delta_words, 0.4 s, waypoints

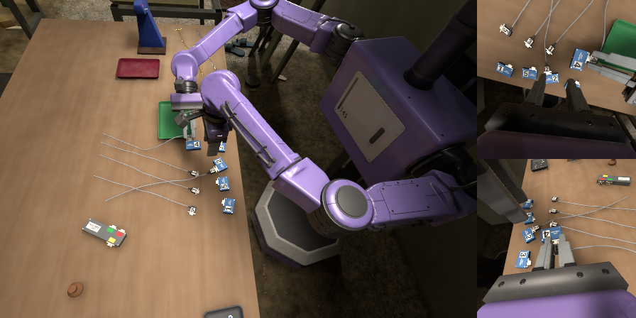R -83 629 472, 12 57 -81, -99 -1 -15, 14. L -15 589 410, -9 100 -1, -24 -1 97, 41. Camera 705, 9 84 53, 99 -11 0

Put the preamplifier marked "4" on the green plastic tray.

R left 47 down 10 away 91 cw 19 tipright 1 close 14 L right 32 up 32 near 26 tipnear 3 cw 3 tipleft 14
